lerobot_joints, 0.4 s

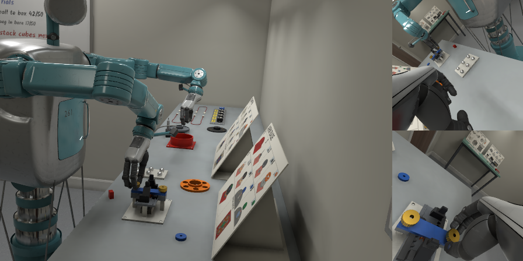R joints 104 14 -116 103 98 -102 -168, 397 -142 86, 0 0 -100, -26 -97 0, 24, tips 15 27 124, 24 67 125, 6 66 125. L joints 89 65 -84 72 124 -89 -95, 469 397 146, 0 0 -100, 18 98 0, 20, tips 17 -22 106, 17 -72 107, 6 -43 74. Torso joints 283. Base. Camera 669 -1210 533, -9 97 -24, 99 11 7
{"right_j1.pos": 103.7, "right_j2.pos": 14.0, "right_j3.pos": -115.5, "right_j4.pos": 102.9, "right_j5.pos": 97.5, "right_j6.pos": -101.7, "right_j7.pos": -168.0, "right_grip.pos": 25, "right_thumb_x.pos": 14.8, "right_thumb_y.pos": 27.2, "right_thumb_z.pos": 124.3, "right_index_x.pos": 23.9, "right_index_y.pos": 66.5, "right_index_z.pos": 125.1, "right_middle_x.pos": 6.4, "right_middle_y.pos": 65.6, "right_middle_z.pos": 125.3, "left_j1.pos": 88.8, "left_j2.pos": 65.0, "left_j3.pos": -83.7, "left_j4.pos": 71.9, "left_j5.pos": 123.9, "left_j6.pos": -89.4, "left_j7.pos": -94.7, "left_grip.pos": 21, "left_thumb_x.pos": 16.7, "left_thumb_y.pos": -22.4, "left_thumb_z.pos": 106.4, "left_index_x.pos": 16.7, "left_index_y.pos": -71.6, "left_index_z.pos": 107.5, "left_middle_x.pos": 6.4, "left_middle_y.pos": -43.2, "left_middle_z.pos": 74.1, "t1.pos": 283.0, "forward.pos": 0.0, "left.pos": 0.0, "turn_left.pos": 0.0}

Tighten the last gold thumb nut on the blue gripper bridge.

{"right_j1.pos": 101.0, "right_j2.pos": 15.8, "right_j3.pos": -112.5, "right_j4.pos": 95.1, "right_j5.pos": 106.2, "right_j6.pos": -101.8, "right_j7.pos": -155.4, "right_grip.pos": 4, "right_thumb_x.pos": 17.5, "right_thumb_y.pos": 50.1, "right_thumb_z.pos": 116.6, "right_index_x.pos": 22.0, "right_index_y.pos": 55.7, "right_index_z.pos": 122.2, "right_middle_x.pos": 5.4, "right_middle_y.pos": 54.1, "right_middle_z.pos": 120.7, "left_j1.pos": 88.8, "left_j2.pos": 65.0, "left_j3.pos": -83.7, "left_j4.pos": 72.0, "left_j5.pos": 123.9, "left_j6.pos": -89.4, "left_j7.pos": -94.7, "left_grip.pos": 21, "left_thumb_x.pos": 16.7, "left_thumb_y.pos": -21.9, "left_thumb_z.pos": 106.4, "left_index_x.pos": 16.5, "left_index_y.pos": -71.9, "left_index_z.pos": 107.3, "left_middle_x.pos": 6.4, "left_middle_y.pos": -43.2, "left_middle_z.pos": 74.2, "t1.pos": 283.0, "forward.pos": 0.0, "left.pos": 0.0, "turn_left.pos": 0.0}
